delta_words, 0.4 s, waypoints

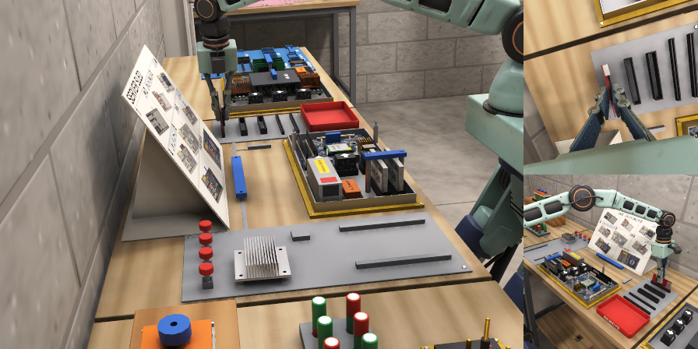R -130 457 1472, -2 98 17, 99 0 11, 8. Base. Camera 511, -2 40 92, 100 6 0

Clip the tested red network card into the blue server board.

R right 16 up 38 near 7 ccw 6 tipright 1 close 8
